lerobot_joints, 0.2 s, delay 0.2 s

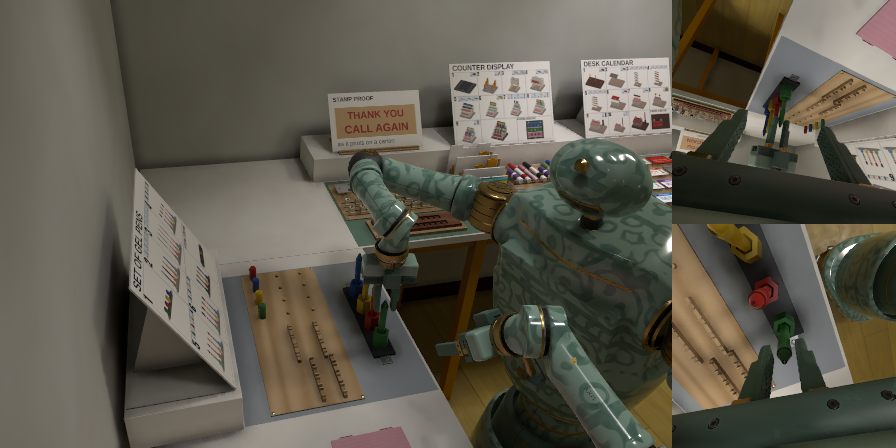R joints 109 60 -86 134 -121 115 151, 395 -229 119, 0 0 -100, -91 42 0, 25. L joints 92 37 -64 131 116 -77 22, 385 -7 197, -2 -71 -71, 100 -2 0, 80. Torso joints 213. Base. Camera 990 510 901, -45 -72 -53, -87 50 5
{"right_j1.pos": 109.1, "right_j2.pos": 60.1, "right_j3.pos": -86.4, "right_j4.pos": 133.7, "right_j5.pos": -120.8, "right_j6.pos": 115.0, "right_j7.pos": 150.7, "right_grip.pos": 23, "left_j1.pos": 91.6, "left_j2.pos": 37.4, "left_j3.pos": -64.0, "left_j4.pos": 130.5, "left_j5.pos": 115.9, "left_j6.pos": -77.1, "left_j7.pos": 22.3, "left_grip.pos": 73, "t1.pos": 212.9, "forward.pos": 0.0, "left.pos": 0.0, "turn_left.pos": 0.0}

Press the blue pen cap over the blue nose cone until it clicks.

{"right_j1.pos": 110.1, "right_j2.pos": 60.0, "right_j3.pos": -85.7, "right_j4.pos": 133.5, "right_j5.pos": -119.9, "right_j6.pos": 115.9, "right_j7.pos": 150.2, "right_grip.pos": 23, "left_j1.pos": 91.6, "left_j2.pos": 37.4, "left_j3.pos": -64.0, "left_j4.pos": 130.6, "left_j5.pos": 115.9, "left_j6.pos": -77.0, "left_j7.pos": 22.3, "left_grip.pos": 73, "t1.pos": 212.9, "forward.pos": 0.0, "left.pos": 0.0, "turn_left.pos": 0.0}
